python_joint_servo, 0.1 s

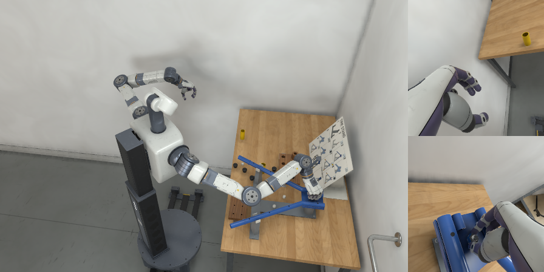R joints 52 50 -25 65 15 -102 78, 578 -626 940, 1 -1 -100, -5 -100 1, 4, tips 11 34 124, 17 60 126, 6 45 63, -10 43 56, -22 42 51. L joints 104 86 -82 130 83 -76 38, 439 321 1085, 0 0 -100, -99 15 0, 41, tips 15 -19 125, 23 -75 125, 7 -74 125, -10 -40 66, -21 -39 59. Torso joints 675. Base. Camera -468 -1176 2425, 40 59 -70, 81 -58 -3
right.servo_j([0.910, 0.870, -0.444, 1.133, 0.255, -1.786, 1.370])
right.gripper.move(0.004)
right.move_thumb(0.011, 0.034, 0.124)
right.move_index(0.017, 0.060, 0.126)
right.move_middle(0.006, 0.045, 0.063)
right.move_ring(-0.010, 0.043, 0.056)
right.move_little(-0.022, 0.042, 0.051)
left.servo_j([1.808, 1.496, -1.430, 2.275, 1.444, -1.325, 0.663])
left.gripper.move(0.041)
left.move_thumb(0.015, -0.019, 0.125)
left.move_index(0.023, -0.075, 0.125)
left.move_middle(0.007, -0.074, 0.125)
left.move_ring(-0.010, -0.040, 0.066)
left.move_little(-0.021, -0.039, 0.059)
torso.move(0.675)
base.move(0.000, 0.000, 0.000)

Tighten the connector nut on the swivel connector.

right.servo_j([0.916, 0.874, -0.442, 1.138, 0.259, -1.799, 1.362])
right.gripper.move(0.000)
right.move_thumb(0.026, 0.075, 0.101)
right.move_index(0.025, 0.018, 0.101)
right.move_ring(-0.010, 0.044, 0.055)
right.move_little(-0.022, 0.041, 0.051)
left.servo_j([1.809, 1.499, -1.429, 2.277, 1.445, -1.325, 0.662])
left.gripper.move(0.040)
left.move_index(0.023, -0.074, 0.125)
